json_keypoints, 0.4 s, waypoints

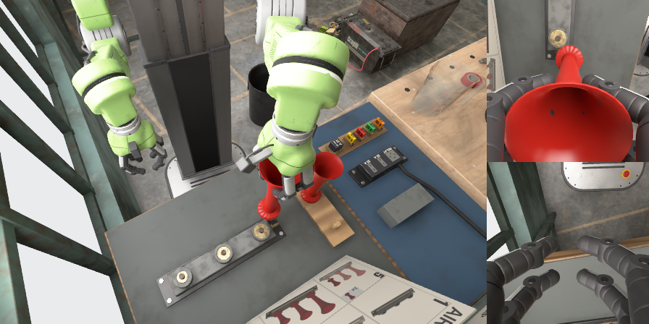R 260 -197 121, 0 0 -100, 0 100 0, 17, tips 18 -17 146, 18 17 146, -18 16 146, -18 -16 146. L 466 45 249, 2 0 -100, -98 -19 -2, 24, tips 19 20 145, 18 -20 145, -18 -20 146, -18 22 146. Base. Camera 658 -114 715, -46 20 -86, 36 93 3
{"right": {"points": [259.9, -197.2, 241.3, 259.6, -215.8, 121.2, 259.6, -178.4, 121.3], "thumb": [18.4, -16.6, 146.2], "index": [18.4, 16.8, 146.2], "middle": [-18.4, 16.1, 146.1], "ring": [-18.4, -16.4, 146.5]}, "left": {"points": [464.0, 44.3, 368.6, 444.6, 40.6, 248.3, 487.4, 48.8, 249.0], "thumb": [19.0, 20.0, 144.9], "index": [18.4, -19.7, 145.4], "middle": [-18.4, -20.4, 145.5], "ring": [-18.4, 21.7, 145.7]}, "base": [0.0, 0.0, 0.000]}

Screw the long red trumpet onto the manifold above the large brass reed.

{"right": {"points": [260.0, -197.4, 241.1, 259.7, -215.9, 121.1, 259.8, -178.8, 121.1], "thumb": [18.4, -16.2, 147.0], "index": [18.4, 16.9, 146.1], "middle": [-18.4, 16.5, 146.1], "ring": [-18.4, -16.1, 145.9]}, "left": {"points": [444.9, -6.3, 355.9, 432.2, -12.2, 235.8, 458.3, -0.1, 235.9], "thumb": [18.7, 10.5, 141.9], "index": [18.4, -0.9, 138.4], "middle": [-18.4, -1.6, 138.6], "ring": [-18.4, 1.0, 137.8]}, "base": [0.1, 0.0, 0.000]}
